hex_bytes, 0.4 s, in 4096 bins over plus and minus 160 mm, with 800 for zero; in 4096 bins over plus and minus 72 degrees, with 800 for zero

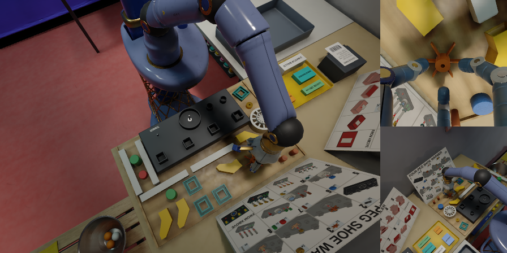R 197 665 161, 1 100 0, 51 0 86, 45, tips 0 -31 147, 27 15 146, -27 15 146. Base. Camera 726, -6 92 40, 100 6 0

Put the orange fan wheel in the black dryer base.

8097F192A8098047F9AD1800800800800800800800800800800800800
